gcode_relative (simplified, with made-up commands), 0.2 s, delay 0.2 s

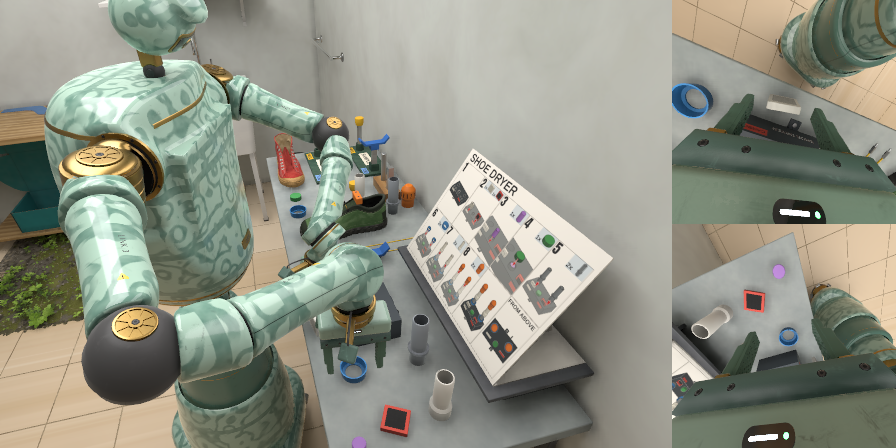R 412 -303 180, 0 1 -100, -98 -19 0, 74. L 303 -80 71, -17 -9 -98, -47 88 0, 80. Base. Camera 443 -743 772, -9 82 -57, 100 8 -5

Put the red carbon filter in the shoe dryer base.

T2 G91 G1 X-0.7 Y-0.1 Z-6.0 A-0.2 B0.1 C0.0 S63.1
